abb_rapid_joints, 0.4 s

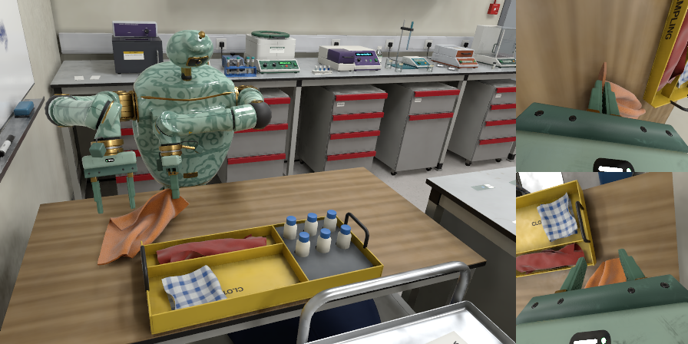R joints 124 34 -93 62 -121 99 -2, 729 -282 986, 37 1 -93, 0 -100 -1, 59. L joints 115 -7 -93 88 -139 107 138, 512 -113 870, 37 0 -93, 90 -24 36, 3. Torso joints 167. Base. Camera 1543 -263 1462, -83 34 -44, 35 93 5
T_ROB_R: MoveAbsJ [123.6,34.4,-93.2,62.4,-120.6,98.5,-2.0], vmax, fine, tool0;
T_ROB_R: g_MoveTo 58.8;
T_ROB_L: MoveAbsJ [114.6,-7.0,-93.2,88.5,-138.5,107.1,138.3], vmax, fine, tool0;
T_ROB_L: g_MoveTo 3.1;
Set_torso [166.8];
Set_base [0.0,0.0,0.0];

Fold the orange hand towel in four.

T_ROB_R: MoveAbsJ [125.5,45.4,-94.1,80.2,-121.1,102.6,2.9], vmax, fine, tool0;
T_ROB_R: g_MoveTo 55.8;
T_ROB_L: MoveAbsJ [114.6,-7.0,-93.2,88.5,-138.4,107.2,138.3], vmax, fine, tool0;
T_ROB_L: g_MoveTo 3.5;
Set_base [0.1,0.0,0.0];
